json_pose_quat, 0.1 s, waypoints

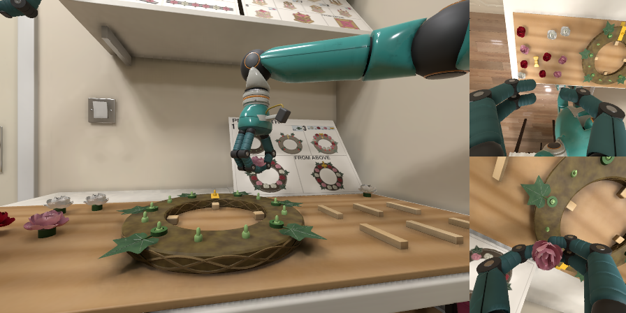R 565 -124 945, 0 1 -100, -55 83 1, 8, tips 0 -17 130, 12 8 131, -12 8 131. L 480 284 1179, 0 0 -100, 0 -100 0, 32, tips 0 25 130, 12 -24 131, -12 -24 131. Base. Head -9 0. Camera 184 -15 981, 99 -16 0, -16 -99 0
{"right": {"position": [0.565, -0.124, 0.945], "rotation": [0.000, 0.290, -0.957, -0.006], "gripper": 0.008, "thumb": [0.000, -0.017, 0.130], "index": [0.012, 0.008, 0.131], "middle": [-0.012, 0.008, 0.131]}, "left": {"position": [0.480, 0.284, 1.179], "rotation": [0.000, 1.000, 0.001, 0.000], "gripper": 0.032, "thumb": [0.000, 0.025, 0.130], "index": [0.012, -0.024, 0.131], "middle": [-0.012, -0.024, 0.131]}, "base": [0.000, 0.000, 0.000], "head": [-0.164, -0.001]}

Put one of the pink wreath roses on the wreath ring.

{"right": {"position": [0.562, -0.126, 0.937], "gripper": 0.004, "thumb": [0.000, -0.015, 0.129], "index": [0.012, 0.007, 0.130], "middle": [-0.012, 0.006, 0.130]}, "left": {"position": [0.480, 0.284, 1.178], "index": [0.012, -0.024, 0.130], "middle": [-0.012, -0.024, 0.130]}}
